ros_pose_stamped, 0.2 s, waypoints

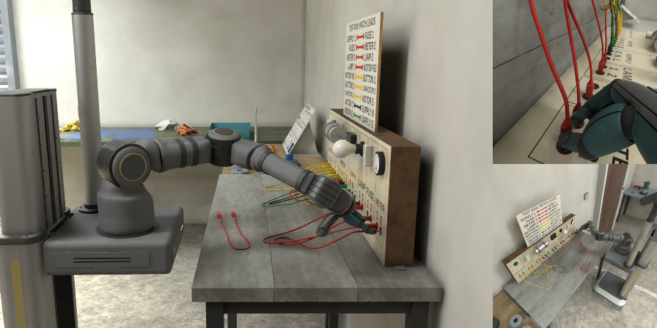R 655 31 79, 77 0 -64, -1 100 0, 0, tips 12 32 104, 13 50 105, 5 34 54. Base. Camera 329 -1147 499, 2 98 -21, 100 -2 0
pose: {position: {x: 0.6549, y: 0.0315, z: 0.0790}, orientation: {x: -0.003, y: 0.906, z: 0.001, w: 0.424}}
gripper: {position: 0.0000}
thumb: {thumb_x: 0.0124, thumb_y: 0.0324, thumb_z: 0.1038}
index: {index_x: 0.0132, index_y: 0.0500, index_z: 0.1048}
middle: {middle_x: 0.0047, middle_y: 0.0338, middle_z: 0.0538}
base: {forward: 0.0000, left: 0.0000, turn_left: 0.000}

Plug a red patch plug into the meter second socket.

pose: {position: {x: 0.6650, y: 0.0298, z: 0.0788}, orientation: {x: -0.003, y: 0.906, z: 0.001, w: 0.424}}
thumb: {thumb_x: 0.0174, thumb_y: 0.0628, thumb_z: 0.0865}
index: {index_x: 0.0201, index_y: 0.0192, index_z: 0.0869}
middle: {middle_x: 0.0046, middle_y: 0.0338, middle_z: 0.0541}
base: {forward: 0.0000, left: 0.0001, turn_left: 0.000}
